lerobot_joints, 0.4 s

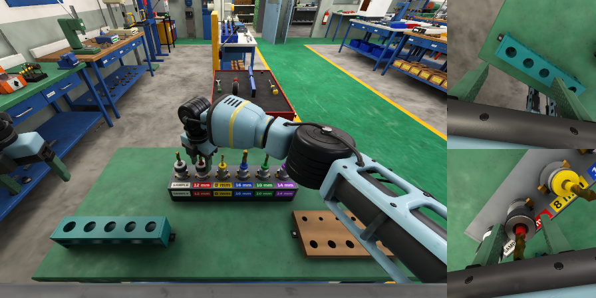R joints 91 -9 -89 50 -96 87 -87, 511 78 149, 1 1 -100, -56 -83 -1, 53. L joints 88 81 -70 114 -87 101 -127, 352 439 260, 1 1 -100, 35 -94 0, 90. Torso joints 519. Base. Head 0 42. Camera 92 0 600, 74 0 -67, 0 -100 0
{"right_j1.pos": 90.5, "right_j2.pos": -8.8, "right_j3.pos": -89.0, "right_j4.pos": 49.9, "right_j5.pos": -96.4, "right_j6.pos": 86.6, "right_j7.pos": -86.8, "right_grip.pos": 48, "left_j1.pos": 88.4, "left_j2.pos": 81.3, "left_j3.pos": -70.1, "left_j4.pos": 114.1, "left_j5.pos": -87.0, "left_j6.pos": 100.8, "left_j7.pos": -126.8, "left_grip.pos": 82, "t1.pos": 518.9, "forward.pos": 0.0, "left.pos": 0.0, "turn_left.pos": 0.0, "pan.pos": 0.0, "tilt.pos": 42.1}

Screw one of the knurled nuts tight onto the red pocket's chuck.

{"right_j1.pos": 91.0, "right_j2.pos": -8.7, "right_j3.pos": -89.9, "right_j4.pos": 50.4, "right_j5.pos": -95.7, "right_j6.pos": 86.1, "right_j7.pos": -113.5, "right_grip.pos": 34, "left_j1.pos": 88.4, "left_j2.pos": 81.3, "left_j3.pos": -70.1, "left_j4.pos": 114.2, "left_j5.pos": -87.0, "left_j6.pos": 100.8, "left_j7.pos": -126.8, "left_grip.pos": 82, "t1.pos": 518.9, "forward.pos": 0.0, "left.pos": -0.2, "turn_left.pos": 0.0, "pan.pos": 0.0, "tilt.pos": 42.1}
